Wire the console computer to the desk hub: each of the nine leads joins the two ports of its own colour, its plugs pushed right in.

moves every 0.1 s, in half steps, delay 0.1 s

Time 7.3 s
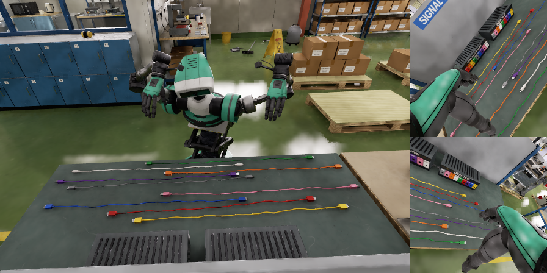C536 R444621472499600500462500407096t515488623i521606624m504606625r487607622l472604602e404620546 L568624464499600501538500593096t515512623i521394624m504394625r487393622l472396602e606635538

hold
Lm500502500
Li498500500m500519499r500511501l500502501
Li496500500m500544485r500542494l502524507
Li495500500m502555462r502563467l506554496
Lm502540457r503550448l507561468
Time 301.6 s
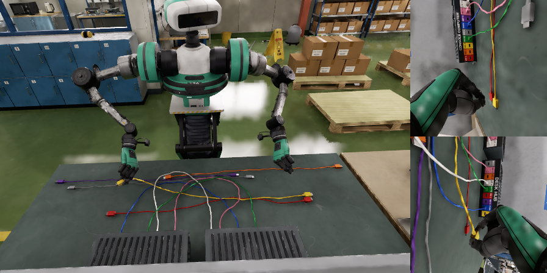C536 R405677417446570453565500424006t518532624i516562626m507545563r490543556l478542551e359596502 L587676424559571460556500583000t515459625i518450625m506456572r490460564l479461557e602616538

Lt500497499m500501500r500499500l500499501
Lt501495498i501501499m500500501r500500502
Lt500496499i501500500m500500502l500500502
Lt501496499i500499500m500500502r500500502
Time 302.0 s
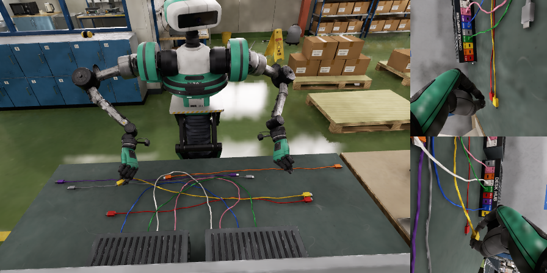C536 R405677417446570454565500424007t516532625i516563626m507545563r490543555l478542550e359596502 L587676423559571460556500583000t514461625i517450625m506457571r490459564l479460557e602616538

Lr500500501l500500501
Lr500500501
Lm500500501
Lt500497499i500498500
L504502492500492500500t500502500i499493502l500501501
L509504482500480500500t500512500i498484502m500500501r500500501
L515504474500472500500t501518500i498477501
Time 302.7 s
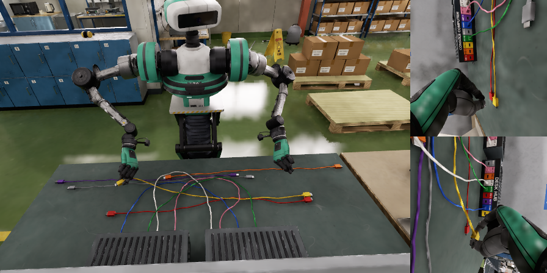C536 R405677417446570453565500424007t516532625i516563626m507545563r490543555l478542550e359596502 L588676423559571462554500584000t514462625i517449626m506457573r490460565l478461559e602617537

L520506470500466500500i499483499
L520508468500464500500t500508499
L519508466499464498500
L517508467499464498500
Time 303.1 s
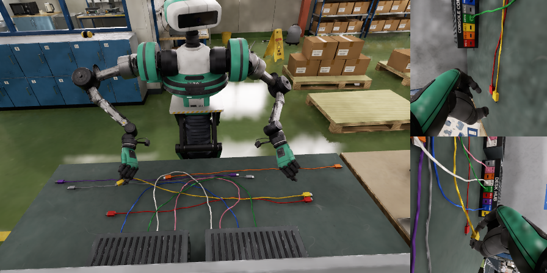C536 R405677417446570454565500424007t516532625i516563626m507545563r490543555l478542550e359596502 L592678417567571477533500594021t515478625i516428626m506457574r490460566l478461559e597628530

Rt500515495l501500501 L520510468500464500500i499500500
L521516466500464500500
L520524465500464500500t500499500i499501499
L518530469500470500500
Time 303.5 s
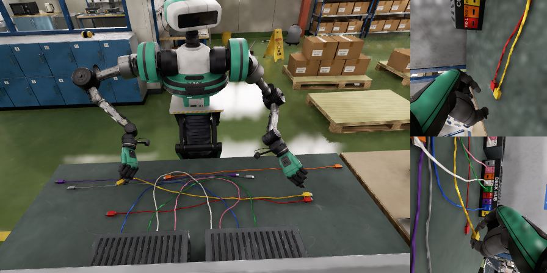C536 R405677417446570454565500424007t515532624i516563626m507545563r490544555l478542551e359596502 L596681410571571498503500600022t515479624i515427626m506457574r490460566l478461559e585642515

L513528476499480498500
L508518488499490498500
hold
hold
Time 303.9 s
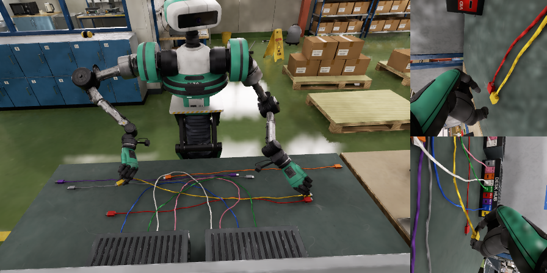C536 R405677417446570454565500424007t515532624i516563626m507545563r490544555l478542551e359596502 L599686406570571507490500599020t515478624i515428625m506457574r490460566l478461559e580645510

hold
hold
hold
L500502500t500501500i500499500
L503518500500502500500t500498500i500501500
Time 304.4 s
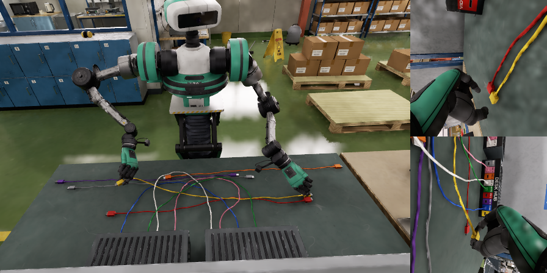C536 R405677417446570454565500424007t515532624i516563626m507545563r490544555l478542551e359596502 L599686406570571507490500599020t515478624i515428625m506457574r490460566l478461559e580645510

L504534499500504500500t501489498i502511498m500500498r500500498l501499499
L504536502500504500500t501500500i500501500m499500500r500501500l501500500
L501528504t501490498i501509498m500500499r500500499l500500499
L499516511t499504501i499496501m500500501r500500501l500500501
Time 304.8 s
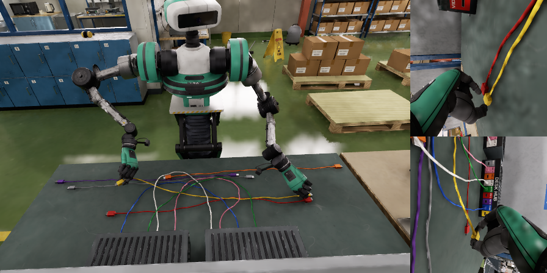C536 R405677417446570454565500424007t515532624i516563626m507545563r490544555l478542551e359596502 L600691406571571506492500600012t515472623i516434624m506457573r490460565l479461559e580645510

L497512518i500496502
L497518513i500497502
L500524503i501500501
L500524500
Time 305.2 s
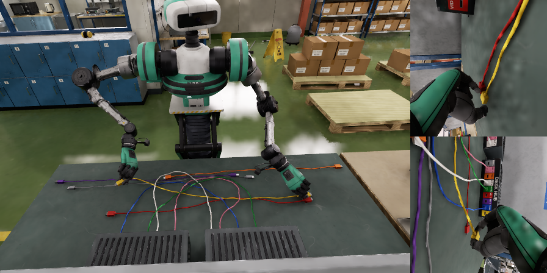C536 R405677417446570453565500424007t515532624i516563626m507545563r490544555l478542551e359596502 L599692407571570504492502600018t515476624i514429626m506457574r490460566l479461560e579646512

hold
hold
hold
Li502500500
hold
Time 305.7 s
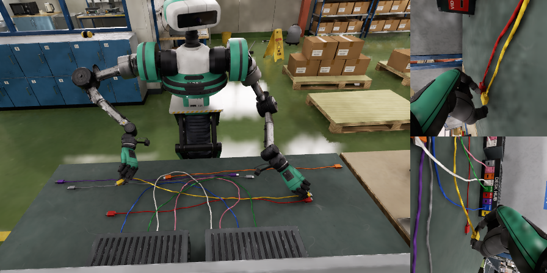C536 R405677417446570453565500424007t515532624i516563626m507545563r490544555l478542551e359596502 L599692407572569504492503600018t515476624i514430625m506457574r490460566l479461560e579646512

hold
L500516497
L499502490e504496483
L500498487i502499501e506496482
L502500493504498502500
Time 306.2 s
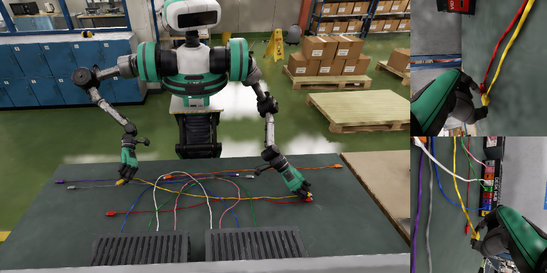C536 R405677417446570453565500424007t515532624i516563626m507545563r490544555l478542551e359596502 L599692406571570505492502600017t515476624i515431625m506457574r490460566l479461560e580646511

L502502499
hold
Li500497500
hold
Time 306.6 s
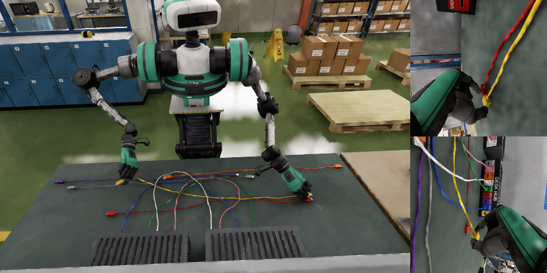C536 R405677417446570453565500424007t515532624i516563626m507545563r490544555l478542551e359596502 L599692405571570506491501600017t515476624i516431626m506457574r490460566l479461560e580646509

Li500499500
L501502502501502502500t500496500i499503500
L503502503
Lt500496500i499504500
Lt500496500i500505500
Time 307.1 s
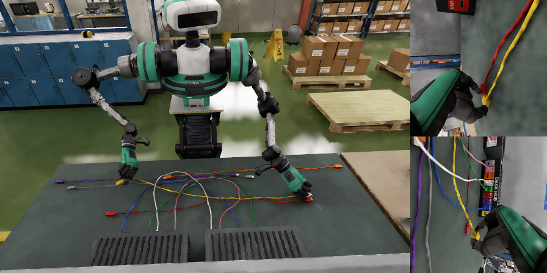C536 R405677417446570454565500424007t515532624i516563626m507545563r490544555l478542551e359596502 L599692405571571505492500600013t515473624i515432625m506457574r490460566l479461560e580645510

Li500505500
Lt500497500i501506500
Lt500497500i501507500
Lt500497500i501507499
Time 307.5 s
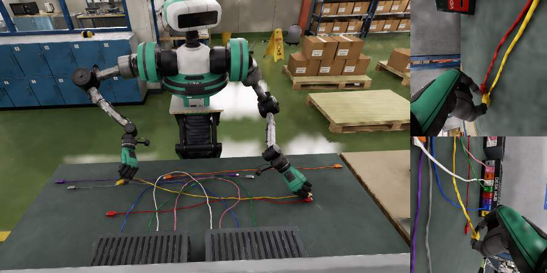C536 R405677417446570453565500424007t515532624i516563626m507545563r490544555l478542551e359596502 L599692405571571505492500600008t515469624i515436626m506457574r490460566l479461560e580645510

Lt500497500i501508499
Lt500497500i501507499
Lt500496500
L500502500500502500500i500504500
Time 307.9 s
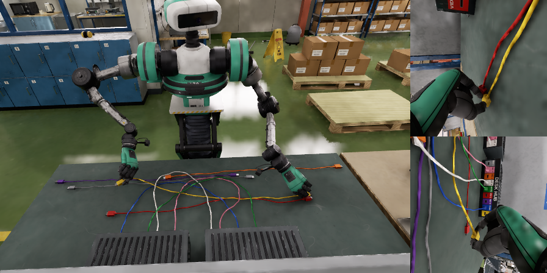C536 R405677417446570453565500424007t515532624i516563626m507545563r490544555l478542551e359596502 L599692406571571506492500600000t515466624i516445625m506457574r490460566l479461560e580645510

Lt500496500
Lt500496500i500503500
Lt500499500i500501500
Lt501495498i501506498r500500499l500500499
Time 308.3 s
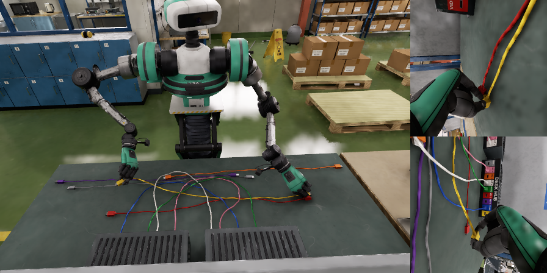C536 R405677417446570453565500424007t515532624i516563626m507545563r490544555l478542551e359596502 L599692406571571505493500600000t515463625i516447626m506457574r490460566l479461560e580645510

L496492498t500498499i500502499
L490478498t500506500i499492500
L486470499t500514500i499482500r500500501l500500501
L486470499t500515500i499481500
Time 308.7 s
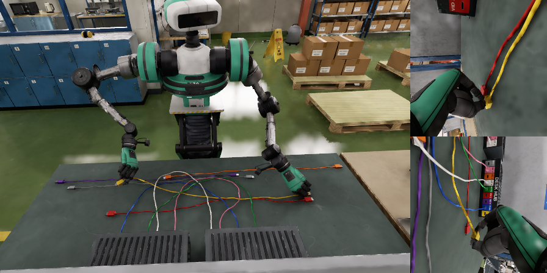C536 R405677417446570454565500424007t515532624i516563626m507545563r490544555l478542551e359596502 L598689405571571505493500600000t515465624i516444625m506457574r490460565l478461559e581645510

L492480499
Lt500505500
hold
L500500500
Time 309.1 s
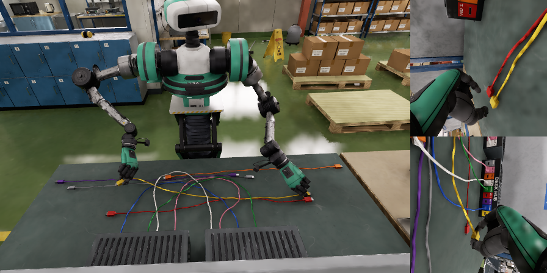C536 R405677417446570453565500424007t515532624i516563626m507545563r490544555l478542551e359596502 L596686405571571505493500600020t515477624i516429625m506457574r490460566l478461560e581645510

Lt500498500
L505512503500496500500t500496500i500502500
L515528508500492500500t500499500i499500500
L516536507500492500500t500498500i500502500
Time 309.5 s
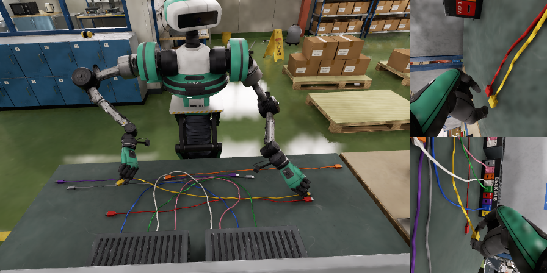C536 R405677417446570453565500424007t515532624i516563626m507545563r490544555l478542551e359596502 L598689406570571507490500599018t515476624i515429625m506457574r490460566l478461560e580645510

L511532507t501492498i501508498m500500498r500500498l501500498
L502520512t500501500i499500500m500499500r500500499l501500500
L497512521i500500501m500500501r500500501
L499516517r500500501
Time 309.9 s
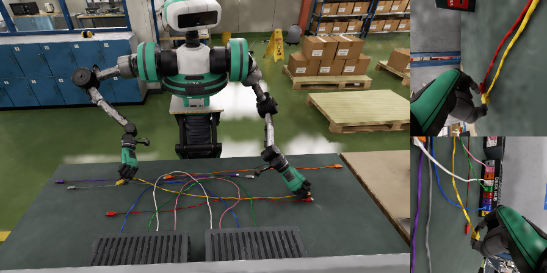C536 R405677417446570453565500424007t515532624i516563626m507545563r490544555l478542551e359596502 L599692407571570507488501599016t515473624i514429625m506456573r490460565l479461559e579646510

L500522506t500502500
L500524500
Li502504499
L500524503i502504499
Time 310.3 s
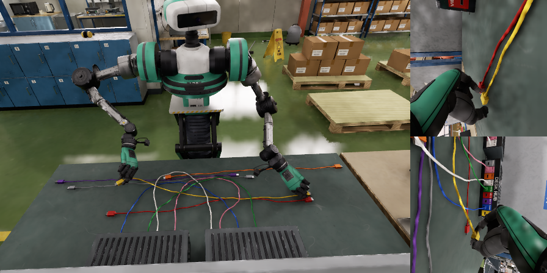C536 R405677417446570453565500424007t515532624i516563626m507545563r490544555l478542551e359596502 L599692408571570506488503599019t515477624i514428626m506457574r490460566l479461560e579646511

Li502504500
Li502504500
Li502504500
hold
L499514498t500497500i501506500
L501502489507498505500i501505500
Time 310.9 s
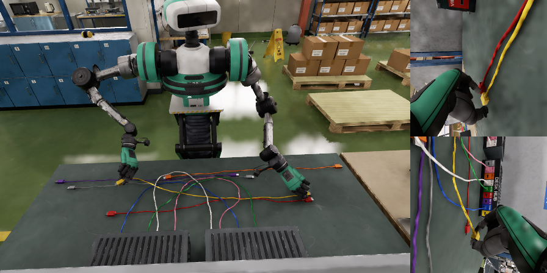C536 R405677417446570453565500424007t515532624i516563626m507545563r490544555l478542551e359596502 L599692408572570506488503599019t515477624i514429625m506457574r490460566l479461560e578646511

L502500490t500497500i501505500
L503502495504500502500t500497500i501505500
Li501504500
Lt500497500i501504500
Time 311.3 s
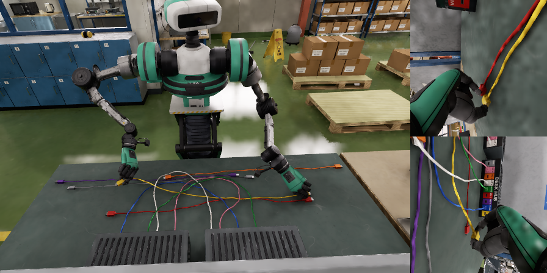C536 R405677417446570454565500424007t515532624i516563626m507545563r490544555l478542551e359596502 L599692406570571508487501599011t515473624i515436625m506457574r490460566l479461560e578646509

Lt500497500i501505500
Lt500497500
Lt500497500i501505500
Lt500497501i501506500
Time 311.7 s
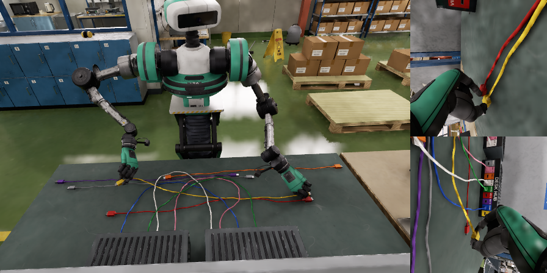C536 R405677417446570453565500424007t515532624i516563626m507545563r490544555l478542551e359596502 L599692406570571508487501599007t515470624i515439626m506457574r490460566l479461560e578646509

Lt500497500i501505500
Lt500496500i501505500
Lt499495500i500504500
Li500504500
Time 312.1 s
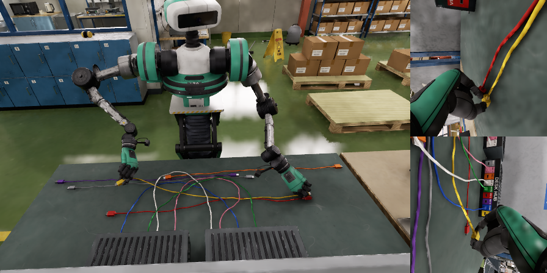C536 R405677417446570453565500424007t515532624i516563626m507545563r490544555l478542551e359596502 L599692406570571509487501599000t515466624i517446626m506457574r490460566l479461560e578646509

Lt500495500
L501500502t500499500i500499500
L496490501t501506500i499490499
L490478501t501513499i499482497
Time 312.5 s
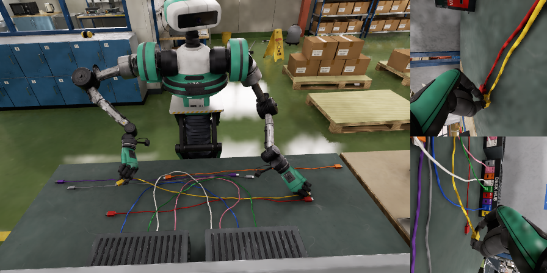C536 R405677417446570453565500424007t515532624i516563626m507545563r490544555l478542551e359596502 L599692406570571509487500599000t515462625i516447626m506457574r490460566l479461560e578646509

L489470499t500516499i499480498
L489470499t500511500i499488500
L492480499
Li500501501
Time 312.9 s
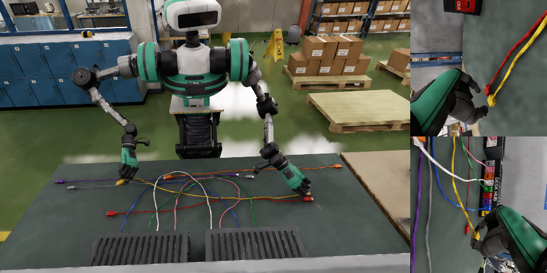C536 R405677417446570454565500424007t515532624i516563626m507545563r490544555l478542551e359596502 L597687406570571509487500599020t515477624i515428624m506457574r490460566l479461560e579646509

Li500501501
hold
L500502500t500497500
L507514502i500502500
L517530504500502500500t501492499i501507499m500500498r500500498l500500499
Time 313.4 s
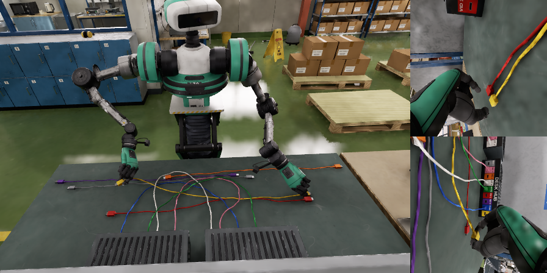C536 R405677417446570454565500424007t515532624i516563626m507545563r490544555l478542551e359596502 L596686406570571509487500599021t515478625i515428626m506457574r490460566l479461560e579646509

L516536507t500499500i500502500m500499500r499500500
L508532506r500500501l499500500
L502520512t499503500m500500501r500500501l500500501
L497512521
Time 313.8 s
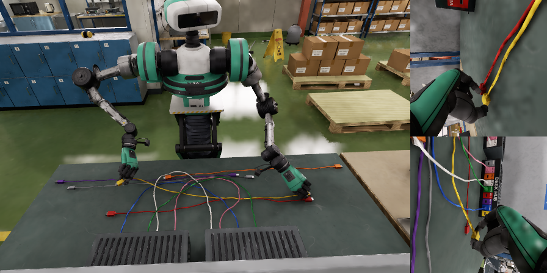C536 R405677417446570453565500424007t515532624i516563626m507545563r490544555l478542551e359596502 L599692407571570508488501599016t516475624i515432625m506456574r490460566l479461559e579646510

L499516517l501500500e506496510
L500522503
L500524500504500502500i502505499
Li502504500
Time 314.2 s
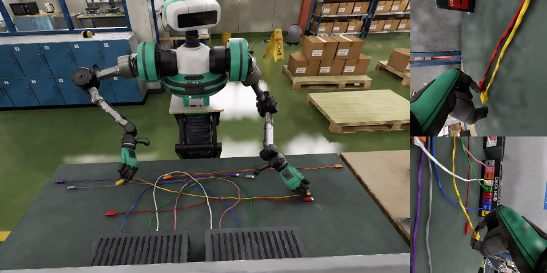C536 R405677417446570453565500424007t515532624i516563626m507545563r490544555l478542551e359596502 L599692408571570507488502599019t515476624i514428625m506457574r490460566l479461560e579646512

L500524503i502504500
hold
Li502504500
L500514497507502505500i502504500
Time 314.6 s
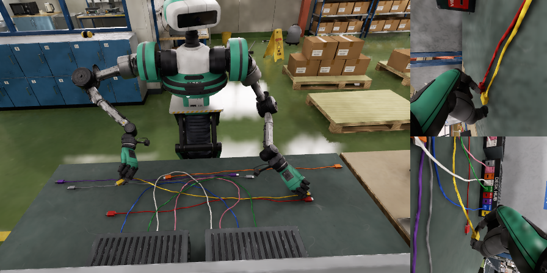C536 R405677417446570453565500424007t515532624i516563626m507545563r490544555l478542551e359596502 L599692408572569506488503599018t515476624i514429625m506457574r490460566l479461560e579646512

L501500489
L501498489505502503500i502504500
L502500493504502502500i502502500
L500502500
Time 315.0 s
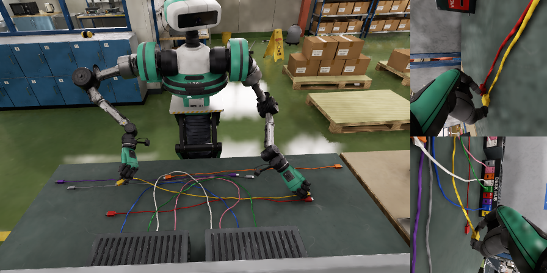C536 R405677417446570454565500424007t515532624i516563626m507545563r490544555l478542551e359596502 L599692406571570507490501599016t515476624i516434625m506457574r490460566l479461560e579646510

Li501498501
Li500497501
hold
Lt500499500i500501500
L502504499501496502500t500496500i500504500
